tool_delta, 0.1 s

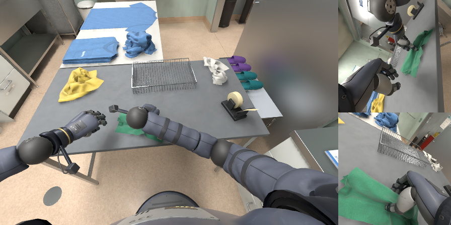R -110 578 372, -11 99 5, 28 -2 96, 34, tips 16 7 124, 20 56 126, 4 55 126, -13 55 122, -28 90 109. L -285 510 299, -4 86 52, -70 34 -62, 14, tips 15 -32 124, 21 -62 126, 4 -61 125, -12 -62 122, -27 -64 109. Base. Head -6 54. Camera 1438, 0 81 58, 100 0 0

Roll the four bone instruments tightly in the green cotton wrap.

R499501504500500501486t499514499i500494498m501495498r500499500l500500500 L500500501500500500501t500500500i500500500m500500500r500500500l500500500 B500500500 E499500
